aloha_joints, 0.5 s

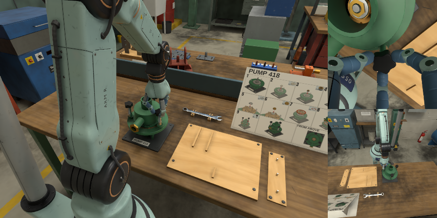R joints -5 0 126 -1 45 79, 343 31 167, 1 0 -100, 29 -96 0, 28, tips 0 -22 145, 21 11 146, -18 11 145. Torso joints 273. Base. Camera -199 -261 653, 71 35 -61, 43 -90 -2
[-0.086, 0.006, 2.193, -0.012, 0.788, 1.370, 0.20, 0.000, -0.022, 0.145, 0.021, 0.011, 0.146, -0.018, 0.011, 0.145, 0.273, 0.000, 0.000, 0.000]

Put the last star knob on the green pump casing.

[-0.100, 0.013, 2.183, -0.035, 0.797, 2.547, 0.10, 0.001, -0.010, 0.140, 0.001, 0.003, 0.137, -0.005, 0.003, 0.139, 0.273, 0.000, 0.000, 0.000]
